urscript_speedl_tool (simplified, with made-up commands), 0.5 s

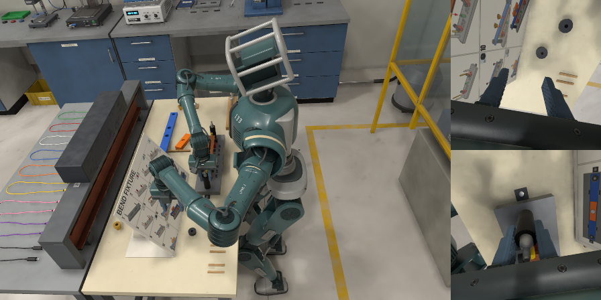R -172 1015 946, 0 100 0, -100 0 6, 26. L -268 925 726, 0 100 -1, 100 0 -6, 51. Base. Camera 1099, -6 67 74, 100 9 0

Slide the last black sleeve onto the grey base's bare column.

right: speedl(in_tool([0.000, 0.000, 0.000, 0.00, 0.00, 0.00]), a=5)
right: rq_move(157)
left: speedl(in_tool([0.011, 0.074, 0.204, 0.00, 0.00, -0.02]), a=5)
left: rq_move(137)
set_base([0.000, 0.000, 0.000])
